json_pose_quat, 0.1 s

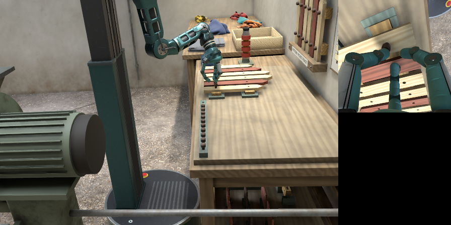R 354 145 865, 0 0 -100, -65 76 0, 23, tips 0 -19 152, 18 10 152, -17 10 151. Base. Camera 347 -1400 1401, -13 90 -42, 99 11 -9
{"arm": {"position": [0.354, 0.145, 0.865], "rotation": [0.001, -0.347, 0.938, 0.000], "gripper": 0.023, "thumb": [0.000, -0.019, 0.152], "index": [0.018, 0.010, 0.152], "middle": [-0.017, 0.010, 0.151]}, "base": [0.000, 0.000, 0.000]}

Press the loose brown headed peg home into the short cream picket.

{"arm": {"position": [0.353, 0.146, 0.849], "rotation": [0.000, -0.347, 0.938, 0.001], "gripper": 0.027, "thumb": [0.000, -0.022, 0.152], "index": [0.019, 0.011, 0.153], "middle": [-0.019, 0.010, 0.152]}}
